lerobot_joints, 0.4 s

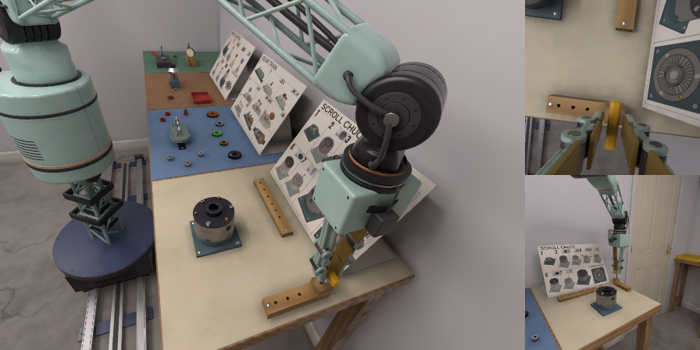R joints 109 68 45 0 67 35, -318 -1012 974, 0 0 -100, 58 -81 0, 30. Torso joints 220. Base. Camera -640 -920 1419, 77 15 -62, 27 -96 9
{"j1.pos": 109.0, "j2.pos": 67.7, "j3.pos": 45.3, "j4.pos": 0.1, "j5.pos": 66.8, "j6.pos": 35.3, "grip.pos": 17, "t1.pos": 220.4, "forward.pos": 0.0, "left.pos": 0.0, "turn_left.pos": 0.0}

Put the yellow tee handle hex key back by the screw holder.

{"j1.pos": 108.9, "j2.pos": 63.2, "j3.pos": 48.8, "j4.pos": -0.3, "j5.pos": 68.2, "j6.pos": 35.5, "grip.pos": 33, "t1.pos": 220.5, "forward.pos": 0.1, "left.pos": 0.1, "turn_left.pos": 0.0}
